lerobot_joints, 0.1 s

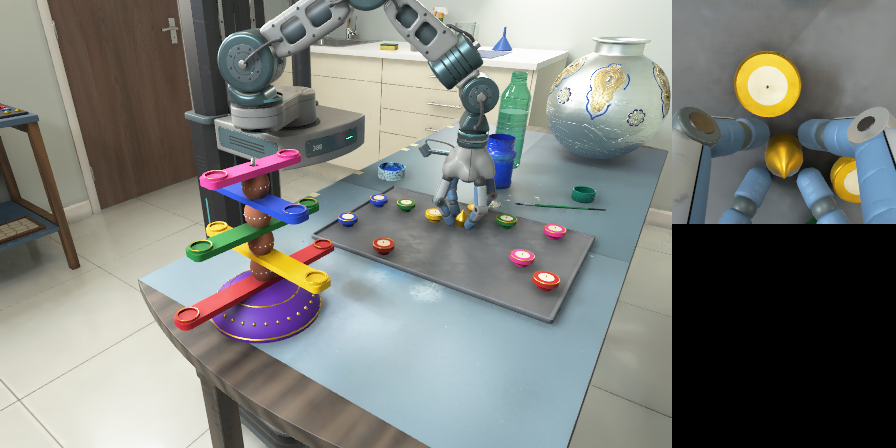R joints 64 -98 51 88 0 41 -25, 500 99 26, 0 0 -100, 52 86 0, 38, tips 0 -29 157, 28 0 157, 0 29 157, -28 0 158. Torso joints 581. Base. Camera 913 -748 458, -61 66 -45, 73 68 -1
{"j1.pos": 63.6, "j2.pos": -97.6, "j3.pos": 51.0, "j4.pos": 87.9, "j5.pos": -0.1, "j6.pos": 41.0, "j7.pos": -24.7, "grip.pos": 24, "thumb_x.pos": 0.0, "thumb_y.pos": -28.6, "thumb_z.pos": 157.3, "index_x.pos": 28.0, "index_y.pos": 0.0, "index_z.pos": 157.1, "middle_x.pos": 0.0, "middle_y.pos": 28.5, "middle_z.pos": 157.2, "ring_x.pos": -28.2, "ring_y.pos": 0.0, "ring_z.pos": 157.5, "t1.pos": 581.2, "forward.pos": 0.0, "left.pos": 0.0, "turn_left.pos": 0.0}

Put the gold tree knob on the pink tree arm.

{"j1.pos": 63.7, "j2.pos": -97.7, "j3.pos": 51.0, "j4.pos": 88.1, "j5.pos": 0.0, "j6.pos": 40.8, "j7.pos": -24.7, "grip.pos": 23, "thumb_x.pos": 0.0, "thumb_y.pos": -26.1, "thumb_z.pos": 157.3, "index_x.pos": 26.2, "index_y.pos": 0.0, "index_z.pos": 157.2, "middle_x.pos": 0.0, "middle_y.pos": 26.7, "middle_z.pos": 157.2, "ring_x.pos": -25.9, "ring_y.pos": 0.0, "ring_z.pos": 157.6, "t1.pos": 581.3, "forward.pos": 0.0, "left.pos": 0.0, "turn_left.pos": 0.0}
